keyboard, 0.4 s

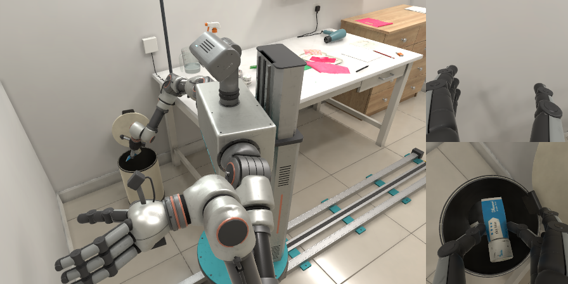R -537 1133 1482, -32 91 28, 16 -24 96, 34, tips 0 -28 145, 23 78 145, 0 24 147, -23 86 142. L -237 418 310, -95 7 -30, -27 27 93, 126, tips 0 76 145, 23 -74 147, 0 -74 147, -23 -74 147. Base. Camera 1535, -3 59 81, 100 5 0

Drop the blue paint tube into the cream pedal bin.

R> a1 r16 w1 i2 l1 z8 thumb 0 -7 0 index 0 4 -2 middle 0 9 0 ring 0 3 -2
